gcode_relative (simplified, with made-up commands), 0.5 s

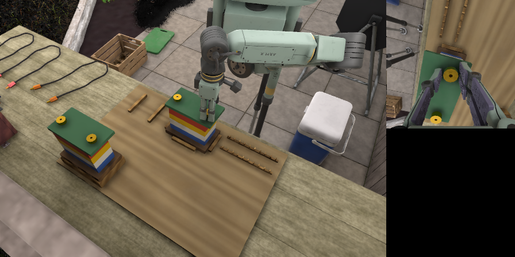R 515 -91 179, 0 0 -100, 100 -9 0, 34. Base. Camera 1076 -22 824, -59 -13 -80, -21 98 0

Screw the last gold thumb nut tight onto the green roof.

G91 G1 X0.2 Y0.3 Z-0.3 A0.1 B0.0 C0.2 S0.0
